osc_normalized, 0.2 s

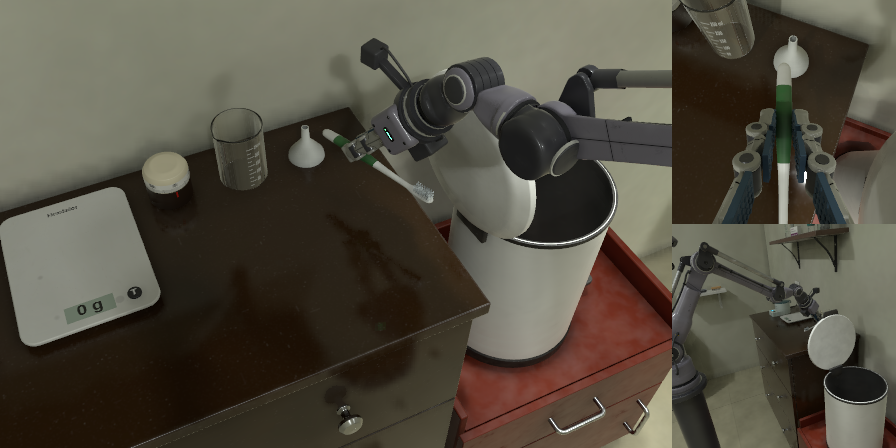R 655 136 528, 60 23 -76, 35 -94 -1, 13. Camera 13 454 1187, 61 -26 -75, -41 -91 -1

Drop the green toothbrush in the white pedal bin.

[0.001, 0.000, 0.030, 0.000, 0.000, 0.000, 1.00]
